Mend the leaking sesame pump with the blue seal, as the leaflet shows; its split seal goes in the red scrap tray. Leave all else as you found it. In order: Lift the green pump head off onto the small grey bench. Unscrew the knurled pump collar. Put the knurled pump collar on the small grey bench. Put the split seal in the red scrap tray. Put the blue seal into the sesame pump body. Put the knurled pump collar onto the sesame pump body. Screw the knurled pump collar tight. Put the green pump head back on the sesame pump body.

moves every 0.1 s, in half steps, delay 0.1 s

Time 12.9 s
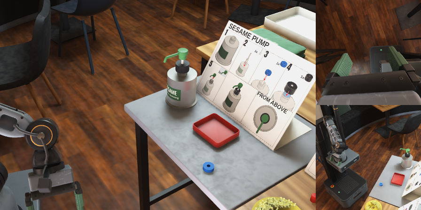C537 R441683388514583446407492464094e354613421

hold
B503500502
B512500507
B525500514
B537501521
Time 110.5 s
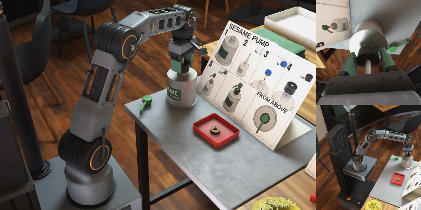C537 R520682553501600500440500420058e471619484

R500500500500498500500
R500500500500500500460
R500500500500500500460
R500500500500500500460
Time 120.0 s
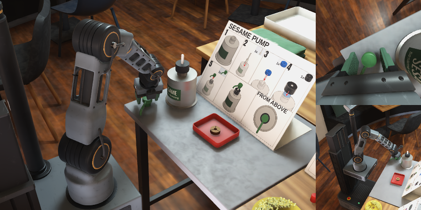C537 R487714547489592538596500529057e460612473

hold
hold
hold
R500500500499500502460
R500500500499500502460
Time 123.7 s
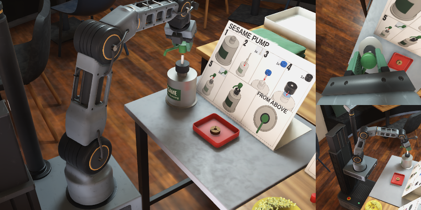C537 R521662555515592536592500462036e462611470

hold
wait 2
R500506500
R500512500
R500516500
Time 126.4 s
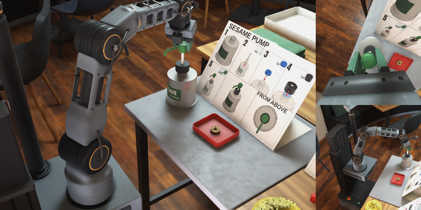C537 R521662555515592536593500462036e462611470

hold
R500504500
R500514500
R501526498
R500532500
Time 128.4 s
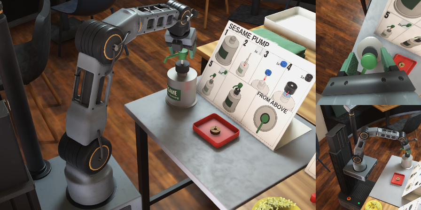C537 R521669555515592536593500462060e462611470

R499466497
R499444497
R493428487
R481426472
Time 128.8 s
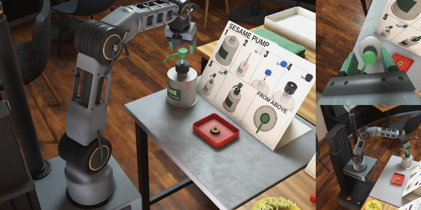C537 R521662555515592536593500462060e462611470

R469432455
R464442448
R469458455
R480474469
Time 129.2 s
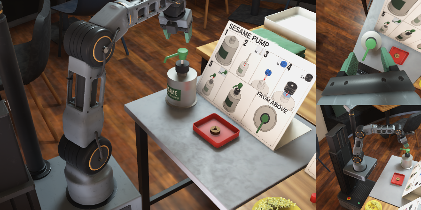C537 R515648547515592536593500462060e456609462

R490488484
R496494494
hold
hold
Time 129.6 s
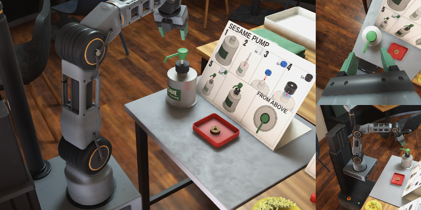C537 R512644543515592536593500462060e453608458

hold
hold
hold
hold
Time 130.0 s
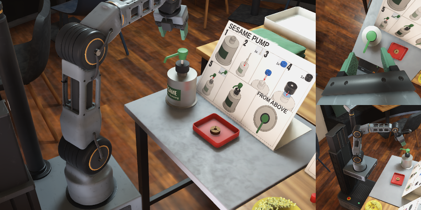C537 R513644543515592536593500462060e453608458

hold
hold
hold
hold
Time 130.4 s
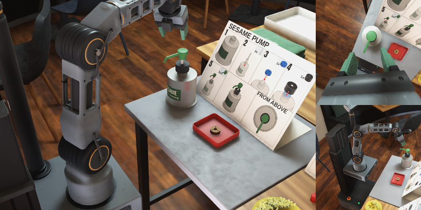C537 R513644543515592536593500462060e453608458

done
